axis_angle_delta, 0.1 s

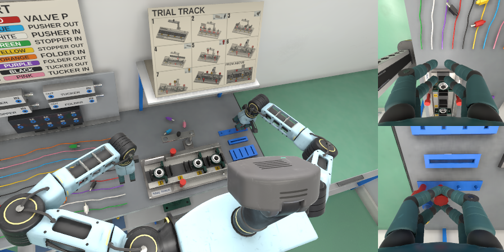R 524 -355 53, 14 -1 -99, 0 100 -1, 0, tips 19 -5 128, 19 5 129, -19 5 130, -19 -5 130. L 375 230 149, 0 0 -100, 100 -1 0, 11, tips 19 14 131, 19 -14 131, -19 -14 131, -19 14 131. Base. Camera -2 256 1107, 46 -29 -84, -30 -94 15

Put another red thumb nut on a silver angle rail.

right position: -0.1 0.1 1.1; rotation: 0.02 0.12 0.99 0.3; thumb: 0.0 1.6 -0.8; index: 0.0 -2.6 -1.7; middle: 0.0 -2.8 -1.9; ring: 0.0 2.9 -2.0
left position: 0.0 0.0 0.0; thumb: 0.0 0.0 0.0; index: 0.0 0.0 0.0; middle: 0.0 0.1 0.0; ring: 0.0 0.0 0.0
base: 0.0 0.0 0.0
